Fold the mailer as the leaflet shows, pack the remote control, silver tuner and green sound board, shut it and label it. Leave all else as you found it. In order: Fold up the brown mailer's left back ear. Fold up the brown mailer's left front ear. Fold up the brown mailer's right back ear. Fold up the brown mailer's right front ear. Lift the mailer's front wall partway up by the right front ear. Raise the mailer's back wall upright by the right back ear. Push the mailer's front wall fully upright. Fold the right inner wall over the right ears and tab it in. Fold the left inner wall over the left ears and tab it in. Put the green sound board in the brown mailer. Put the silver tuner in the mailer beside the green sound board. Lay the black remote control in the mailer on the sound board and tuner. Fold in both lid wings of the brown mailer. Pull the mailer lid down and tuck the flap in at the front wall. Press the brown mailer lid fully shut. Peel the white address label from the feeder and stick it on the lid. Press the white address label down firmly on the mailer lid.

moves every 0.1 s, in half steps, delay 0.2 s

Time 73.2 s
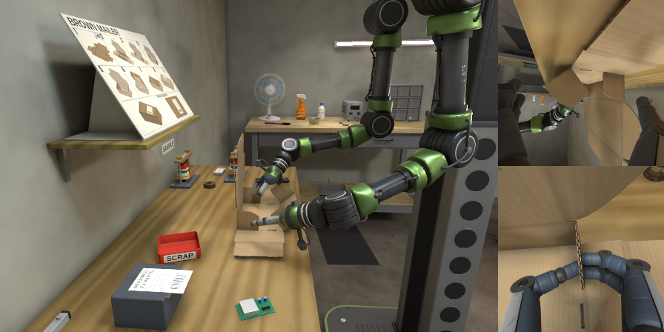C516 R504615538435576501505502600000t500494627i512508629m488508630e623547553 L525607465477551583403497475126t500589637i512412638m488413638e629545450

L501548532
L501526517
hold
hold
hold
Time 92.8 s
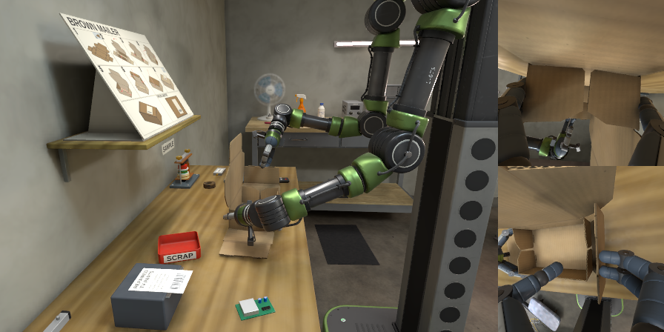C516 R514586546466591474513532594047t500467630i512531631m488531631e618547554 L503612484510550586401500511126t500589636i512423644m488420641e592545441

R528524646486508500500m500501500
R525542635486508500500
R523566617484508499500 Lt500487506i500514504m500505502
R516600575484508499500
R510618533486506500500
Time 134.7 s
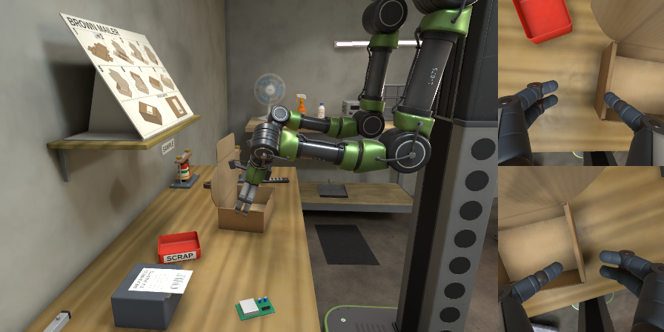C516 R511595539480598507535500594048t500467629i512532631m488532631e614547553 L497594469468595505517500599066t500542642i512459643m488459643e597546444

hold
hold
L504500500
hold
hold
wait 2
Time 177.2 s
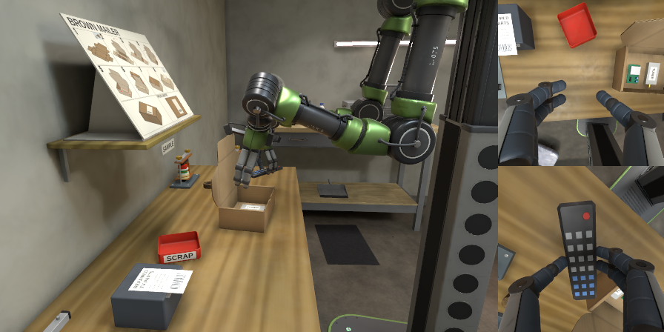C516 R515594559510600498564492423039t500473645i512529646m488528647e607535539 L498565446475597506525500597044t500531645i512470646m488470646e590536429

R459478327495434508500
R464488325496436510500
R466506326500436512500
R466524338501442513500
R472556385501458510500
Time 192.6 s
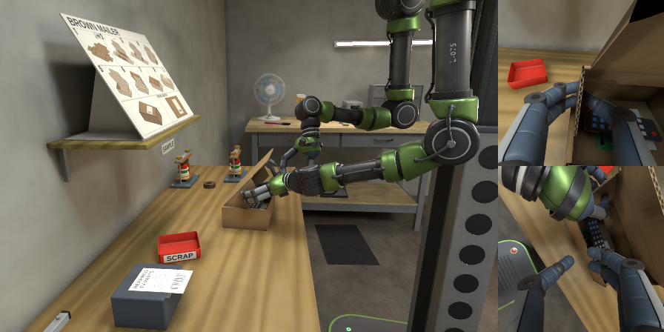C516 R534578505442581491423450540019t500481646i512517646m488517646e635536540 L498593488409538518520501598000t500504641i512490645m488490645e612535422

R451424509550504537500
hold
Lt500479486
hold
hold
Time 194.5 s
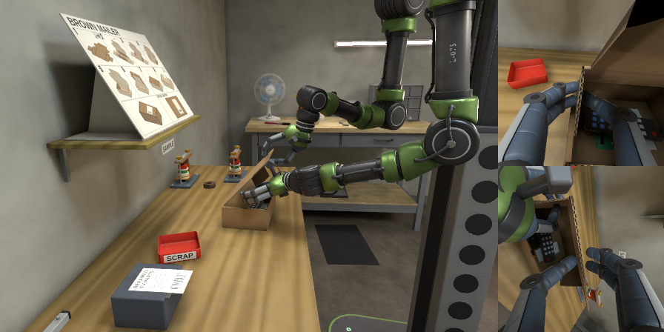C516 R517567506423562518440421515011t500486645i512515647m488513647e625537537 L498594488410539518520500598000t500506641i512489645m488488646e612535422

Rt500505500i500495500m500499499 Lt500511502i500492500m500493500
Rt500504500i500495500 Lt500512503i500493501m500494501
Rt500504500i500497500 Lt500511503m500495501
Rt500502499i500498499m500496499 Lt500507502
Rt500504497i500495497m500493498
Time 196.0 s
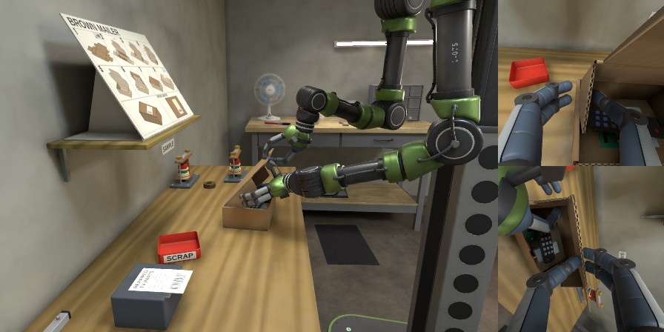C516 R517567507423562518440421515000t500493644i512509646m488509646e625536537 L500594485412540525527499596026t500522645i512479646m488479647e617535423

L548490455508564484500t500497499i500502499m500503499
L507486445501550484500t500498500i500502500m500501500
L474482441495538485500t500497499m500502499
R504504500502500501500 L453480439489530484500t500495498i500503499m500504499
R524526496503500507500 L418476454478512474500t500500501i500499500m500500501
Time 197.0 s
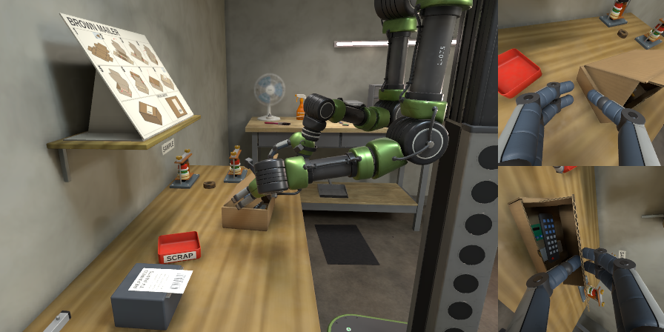C516 R523576505420556520445417513000t500493644i512509646m488509646e633536542 L490590471450570552563488577019t500518645i512481646m488482646e587536430

R538622496505498522500 L404540621457472460500
R527610496503498518500 L452556635467478470500
R515574498502498511500 L505572641479488482500
R511538498 L539576632491494492500
Rt500507497i500496499m500494497 L549558591
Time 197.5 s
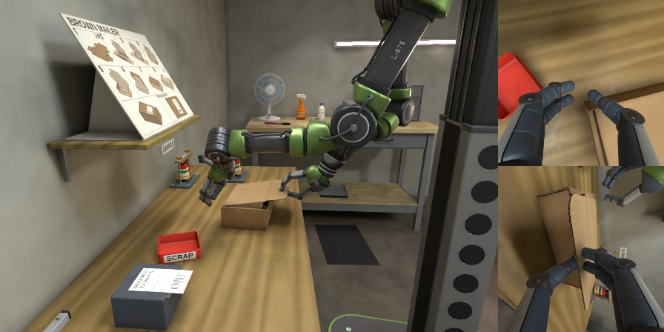C516 R531600504412542522459409510000t500492645i512509646m488509646e637535547 L468598493467593518545498589020t500519646i512482647m488482647e558526444

L543532544
L527512510
R499500497500500500500t500508496m500494498
hold
L503500499
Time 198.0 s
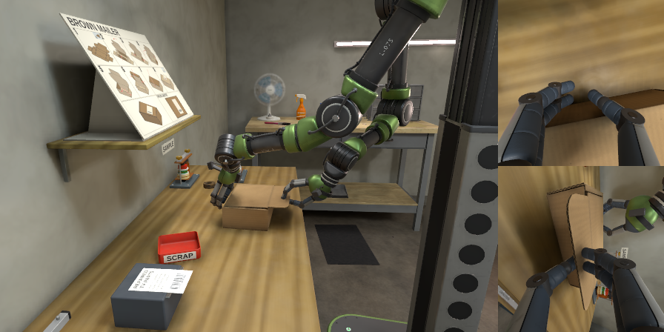C516 R533603504411541521460409510000t500492645i512509646m488509646e636535547 L476607508469594515543500590020t500519646i512482647m488482647e559525449

R500498500
hold
hold
Lt500500499m500500499
R502502501t500506497i500497499m500496498
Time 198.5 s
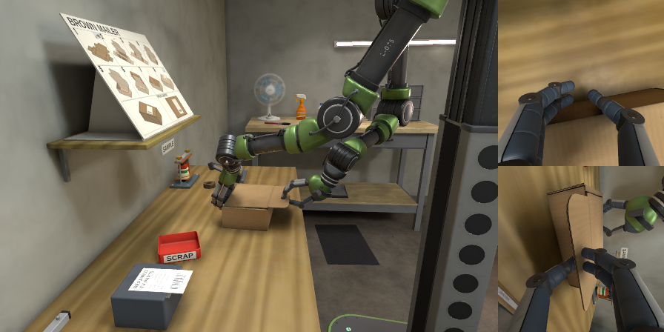C516 R532603504411541521461409510000t500491645i512509646m488509646e636535547 L476607508469594515543500590020t500519646i512482647m488482647e559525449

R503516499t500502499i500499500m500499500
R506532499t500499500i500501500m500501500 Lt500501500
R501542498t500498500i500503500m500502500
R497546501t500500499i500501500m500501500
R490544501499500494500t500499500i500500499m500500499
R486538503498500492500t500494499i500503499m500504499 Lt500501501
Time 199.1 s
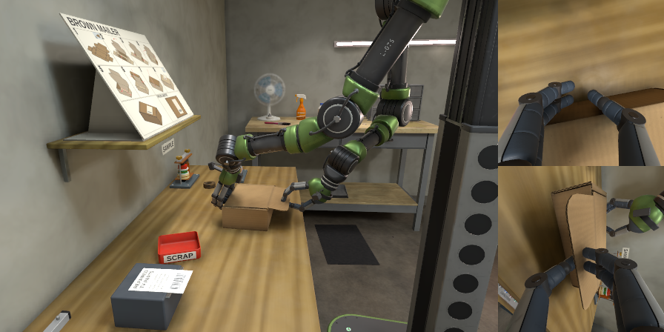C516 R533607503411540522461408510006t500489646i512513646m488512646e635536546 L476607508469594515543500590019t500519645i512482647m488482646e559525449

Rt500493499i500503499m500504499
R491516504t500494498i500502499m500503499
Rt500496499i500501500m500502500
Rt500499500
Rt500502500i500498501
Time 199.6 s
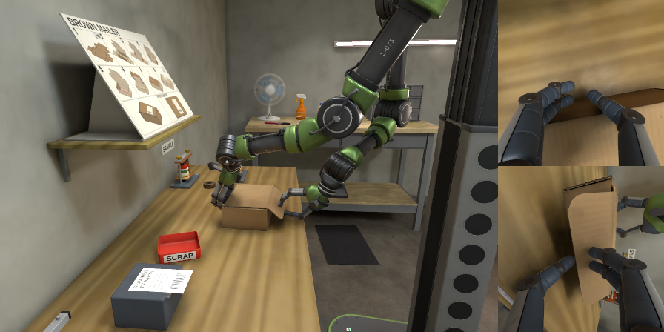C516 R531612504412543521459410510023t500480645i512521646m488520646e633536544 L475607508469594515543499590020t500519646i512482647m488482646e559525449

hold
hold
Ri500497501m500498500
R497498501
R492490502502500501500t500500501i500496501m500498500
R486474503
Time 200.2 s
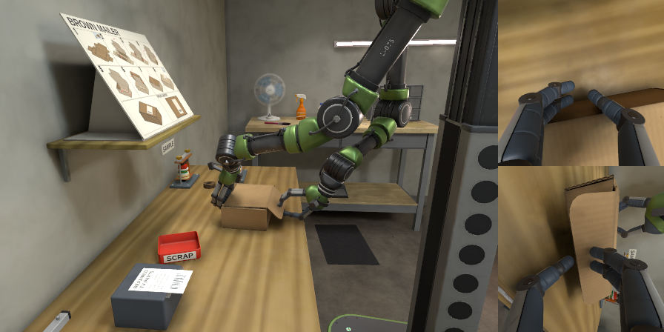C516 R531612504412543521458410510022t500481645i512521647m488519646e633536544 L475607508469594515543499590020t500519646i512482647m488482646e559525449

R482454503502500504500
R477434502t500499500i500503501m500501500 Lt500500499
R469418504i500505501
R465416506501502503500i500507502
R464424508i500505501 Lt500501500
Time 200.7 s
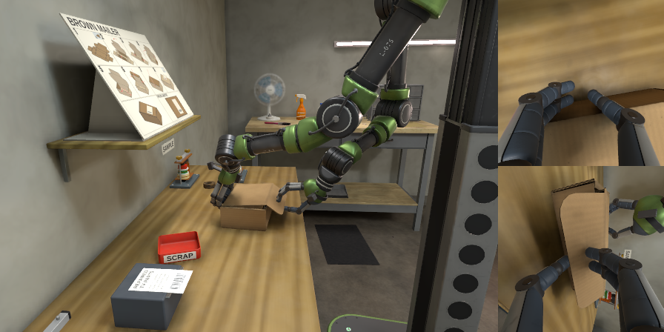C516 R527603504411541521460409509022t500479646i512518647m488519646e634536544 L476608508469594515543499590019t500519645i512482647m488482646e559525449

R467440507t500499500i500505501m500502501
R469462504499500497500i500501500
R476482504499500494500t500497500i500501499m500504500
R482498503498500489500m500502500 Lt500500501
R487508501497500486500t500496500i500503500m500504500
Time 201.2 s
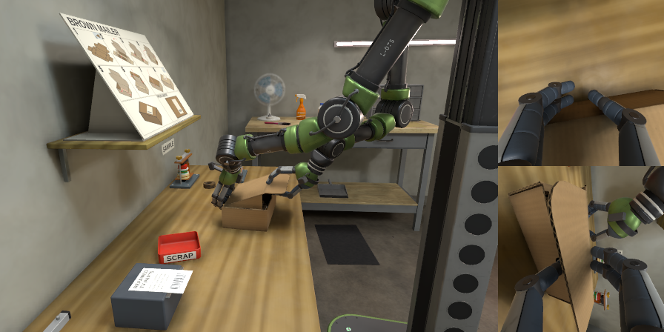C516 R521592506412542521459409510027t500478646i512522647m488521647e633536542 L476608508469594515543499590020t500519645i512482647m488482646e559526449

R490514501496500481500i500503500
R506508499494500480500t500495500i500505500m500505500
R528492494494500480500m500504500
R549466491496500481500t500495500i500506500m500506500
R557436489497500482500i500503500m500504500
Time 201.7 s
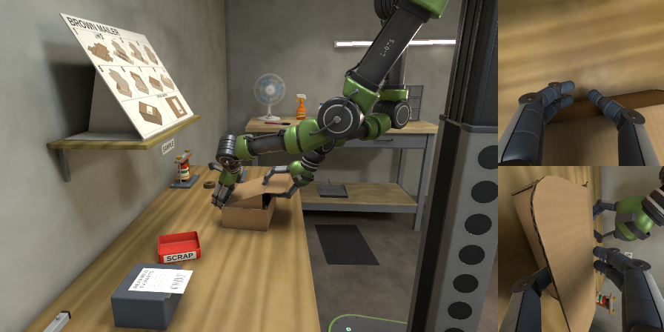C516 R520594506418553520448415513038t500472646i512527647m488527647e630536540 L476608508469594515543499590020t500519646i512482647m488482646e559526449

R549426491498500485500m500502500
R532446494
hold
R503492499
hold
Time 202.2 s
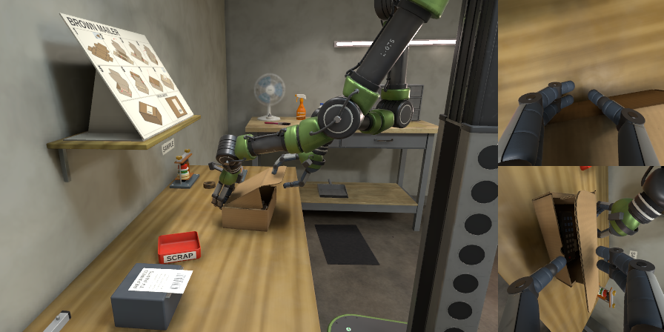C516 R528583504423561518440421514044t500469646i512530647m488531647e634536542 L476608508469594515543500590020t500519646i512482647m488482646e559526449

hold
hold
hold
R512492496500502500500t500506500i500494500m500494500
R519486493
R527480491t500506500i500494500m500494500
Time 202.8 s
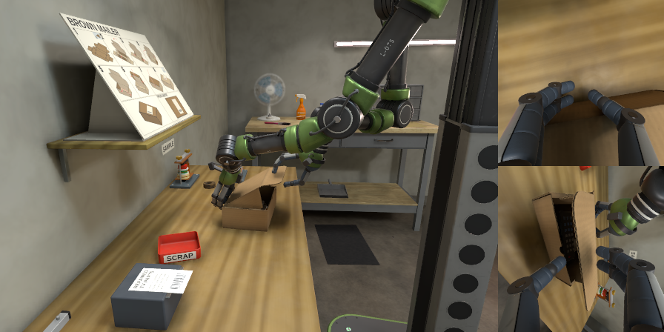C516 R528583504423561519440421514042t500470646i512529647m488530647e633536542 L476608508469594515543500590020t500519646i512482647m488482646e559526449

R527478491500502500500t500506500i500494500m500494500
R529478492t500506500i500494500m500494500
R527480491500502500500t500506500i500494500m500494500
Rt500506500i500494500m500494500
Rt500506500i500494500m500494500
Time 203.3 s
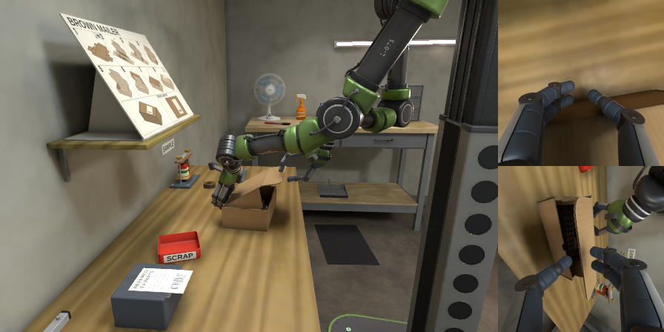C516 R533579502424561520440421515023t500480646i512520647m488521647e635536544 L476608508469594515543500590020t500519646i512482647m488482646e559526449

R500498500t500506500i500494500m500494500
R497500501t500506500i500494500m500494500
R496500500t500506500i500494500m500494500
R496502500t500506500i500494500m500494500
Rt500506500i500494500m500494500
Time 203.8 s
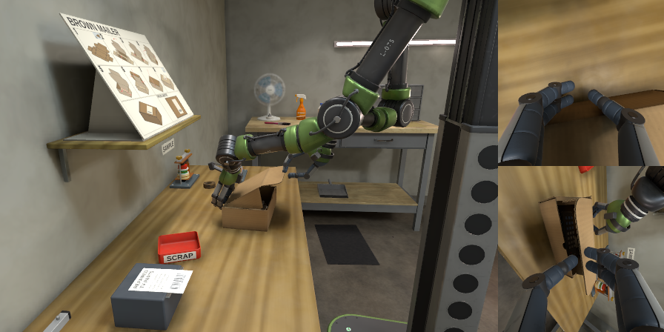C516 R534578502424562520440421515006t500488646i512512647m488512647e635536545 L476608508469594515543500590020t500519646i512482647m488482646e559526449

R497502501i500494499m500494499
Rt500505498i500496498m500495498
Rt500514493i500489495m500489495
Rt500523486i500482491m500482491
Rt500524484i500480489m500480489
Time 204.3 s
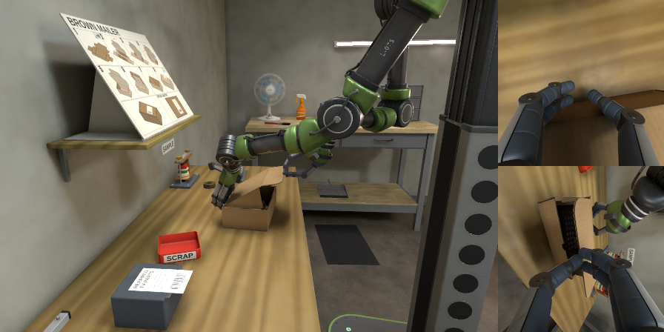C516 R533579502424562520440421515000t500496645i512504646m488505646e635536544 L476608508469594515543500590020t500519646i512482647m488482646e559526449

Rt500517490i500486493m500486493
Rt500509495i500492496m500492496
R502498501498500499500t500503499i500497499m500498499
R500498500499500494500t500497501i500502501m500502501
R500498500496500491500
R498498499498500489500m500501500
R499498502498500489500
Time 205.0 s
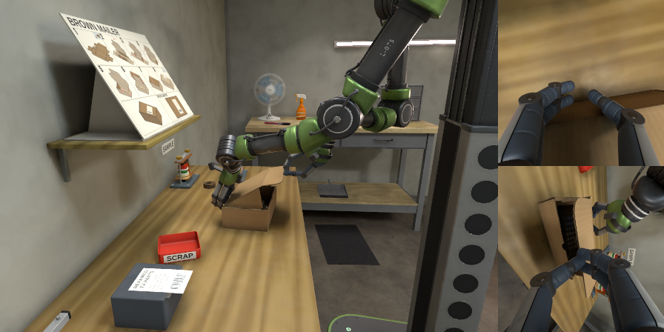C516 R533579502425563519439422516000t500497644i512504646m488504646e634536543 L476608508469594515543500590020t500519646i512482647m488482646e559526449

R497498501498500489500
R500498500496500491500
R500498500
hold
hold
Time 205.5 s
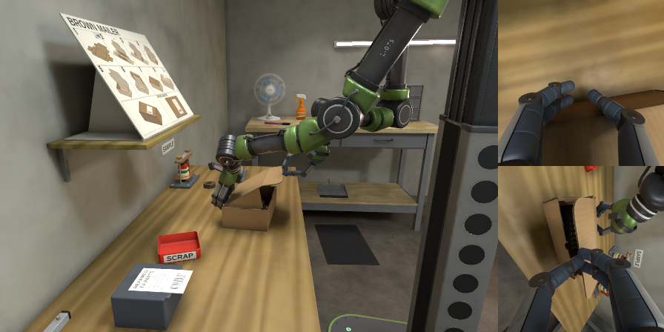C516 R532579502430569518433427517000t500496644i512504646m488505646e632536542 L476608508469594515543500590020t500519646i512482647m488482646e559526449

R500502500503502507500
R497506501505502515500
R493512500506500520500
R492516502507500523500
R494524501505500525500t500503499i500498499m500498499
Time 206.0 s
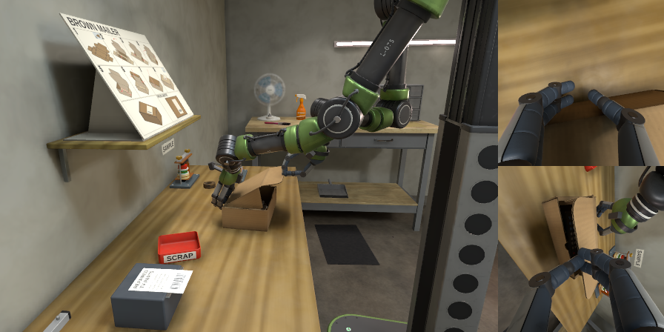C516 R532579502427566519436425517000t500496644i512504646m488505646e633536543 L476608508469594515543500590020t500519646i512482647m488482646e559526449

R498532499505500525500
R500542500505498522500
R496542500504498519500 Lt500500499
R494532501503500514500i500497499m500497499
Rt500503499
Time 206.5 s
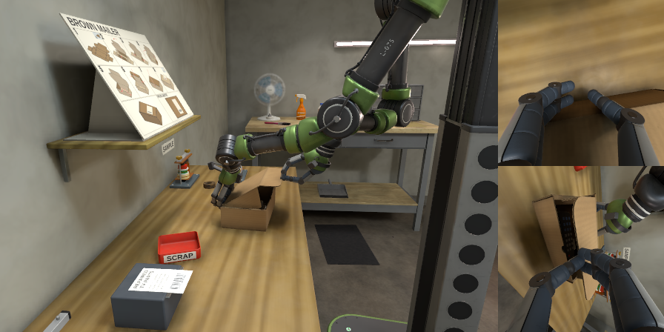C516 R531585503418552522449415513000t500497644i512504646m488504645e636535546 L475607508469594515543500590019t500519646i512482647m488482646e559525449

Lt500501500
hold
Lt500502501
hold
R494508501502500501500
R489520502501500506500
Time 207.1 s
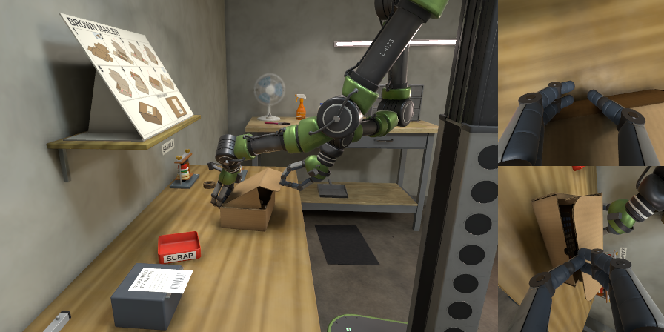C516 R530588503415548522453412513000t500497644i512504646m488504645e636535546 L475607508469594515543500590019t500519645i512482647m488482646e559525449

R481530504503500507500
R473534504502500508500
R467532507503500507500t500504499
R462528507503500507500
R459522509
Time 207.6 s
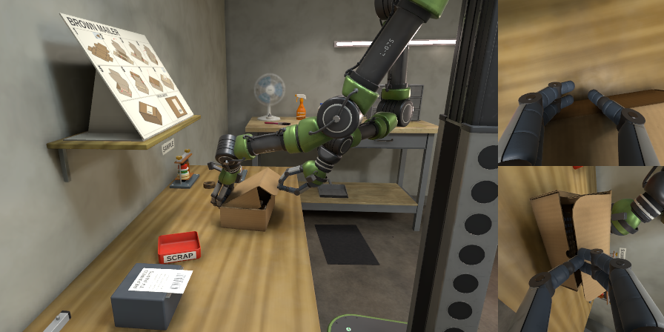C516 R527593503413544522457410512000t500496644i512504645m488504645e635536545 L475607508469594515543500590020t500519646i512482647m488482646e558525449

R457516508
R456510510501502503500t500506498i500496499m500497499
R456506510t500506497m500496499
R461504509
R472502506500500500500
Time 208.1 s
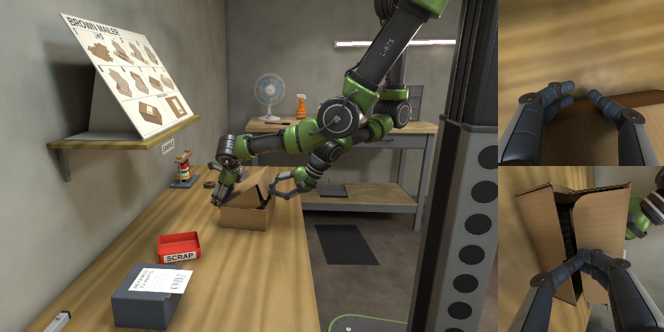C516 R519596505412542523459409511000t500497645i512503645m488504646e630536540 L475607508469594515543499590020t500519646i512482647m488482646e559525449

R497496501t500506497i500496498
R528488494t500507497i500495498m500495498
R551474490499500497500
R562460488499500494500t500508496i500494498m500494497
R562442488496500491500
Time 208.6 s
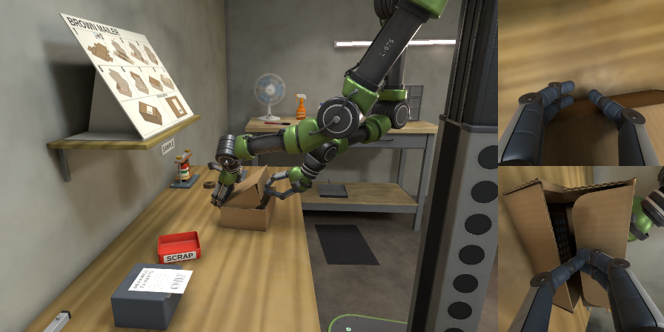C516 R519595505412542523459409511000t500497644i512503645m488503646e631536541 L475607508469594515543499590020t500520646i512482647m488482646e559525449

R560430488497500486500 Lt500500499
R541428491496500483500t500504497i500497498m500497498
R518436497496500481500t500489501i500512501m500511501
R493446503495500478500t500475502i500522501m500522501
R482454505493500477500t500470502i500527501m500527501
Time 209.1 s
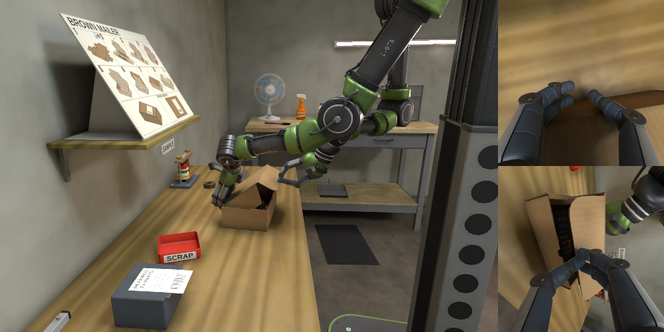C516 R529583503417551522451414513000t500496644i512504646m488504645e636536545 L476608508469594515543499590020t500519645i512482647m488482646e559526449

R482464505494500480500t500475500i500525500m500525500 Lt500500501
R489478502t500486500
Rm500508500
Ri500503500
Rt500499500
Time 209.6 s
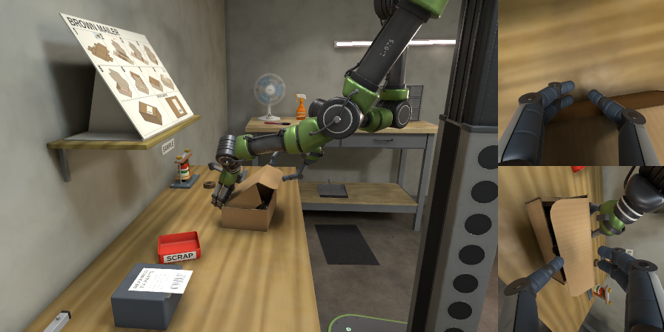C516 R526577504424562519441421516053t500464646i512535647m488535646e631536541 L476608508469594515543500590020t500519646i512482647m488482646e559526449

hold
R499498502
R484494506494496491500 L506498499500504500500
R467492510487492482500 L508498498500506500500
R453494515482490477500
R447502516480488475500
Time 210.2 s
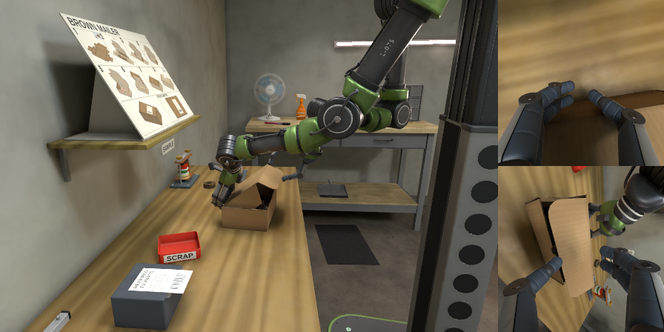C516 R524576504426565517437424517055t500463646i512536647m488535647e630536539 L476608508469594516545500589020t500519646i512482647m488482646e559526448

R451516514480488475500
R459528512483490475500
R469532508486494477500
R477530507490496482500
R480528506494498487500t500506499i500496499m500496499
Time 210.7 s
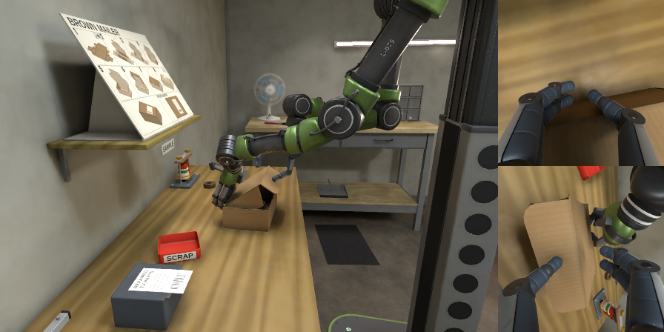C516 R515580507438578502424439521055t500463646i512536647m488535647e618536535 L476608507470594516546500589020t500519646i512482647m488482646e559526448

R481528504496500491500t500513498i500491499m500491499
R481526504496500491500t500522495i500484497m500484497
R481524504496500491500t500525493i500482496m500482496
R489520502t500514496i500490498m500490498
R497518501t500492504i500506503m500506503
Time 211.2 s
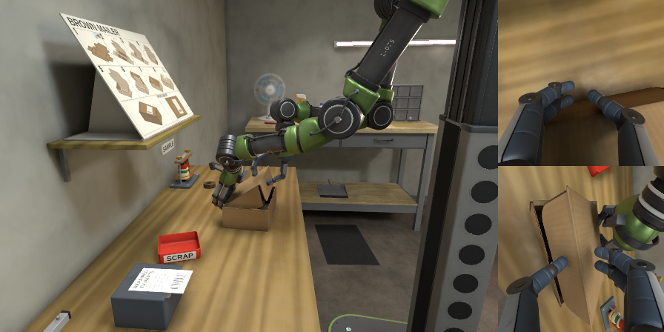C516 R511586508445584498418447522025t500479642i512522644m488522644e611535533 L476607507469594516545500589019t500519646i512482647m488482646e559526448

R506522499501500498500t500488505i500510504m500509504
R506526499t500486505i500511503m500510504
R506528499t500491503i500505501m500504501
R504530498t500494501i500503500m500502500
R503530499t500498500
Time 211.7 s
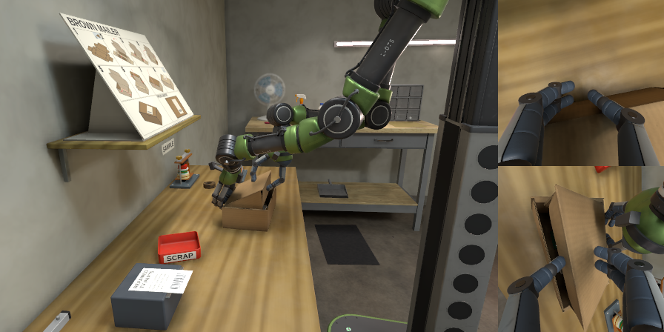C516 R511590508447585498417449522047t500465647i512529647m488530648e610535533 L476607507469594516545499589019t500519646i512482647m488482646e559526448

R503528499t500502499m500501499
R500520500t500505499 Lt500501499
R500510500t500507499
Rt500508499
Rt500509499
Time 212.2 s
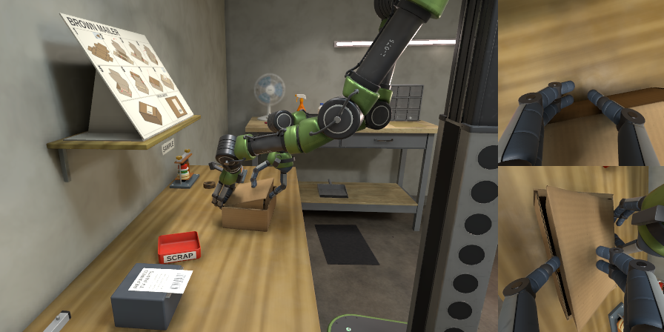C516 R512595507448585498417449522051t500462646i512530647m488530647e610535533 L476607507469594516545499589019t500518645i512482647m488482646e559526448

Rt500509499 Lt500502501
Rt500510499
Rt500509499
Rt500509499
Rt500508499
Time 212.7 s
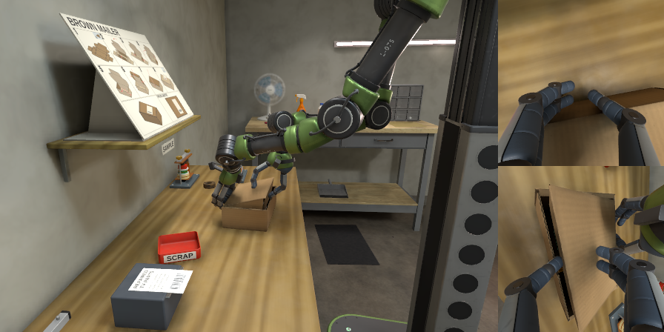C516 R512595507448585498417449522046t500467646i512530647m488530646e610535533 L476607507469594516545500589020t500519645i512482647m488482646e559526448

Rt500508499
hold
Rt500507499
hold
hold
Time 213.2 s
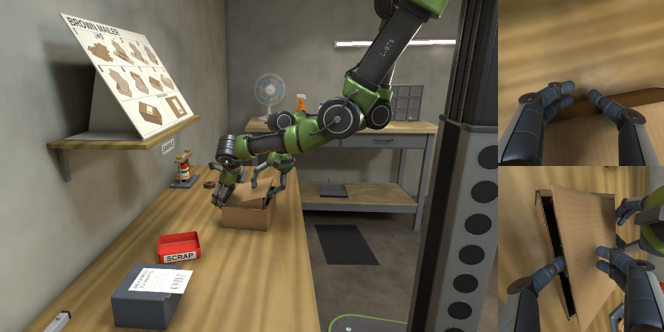C516 R512595507448585498417449522043t500470645i512530647m488530646e610535533 L476607507469594516545499589020t500519645i512482647m488482646e559526448

Rt500505499 Lt500500501
R500498500t500502499i500503499m500503500
R504496500t500501500i500503500
R510494499t500497500i500505500m500505500
R515496498t500497500
R519498496t500495500i500504500m500504500 Lt500501500
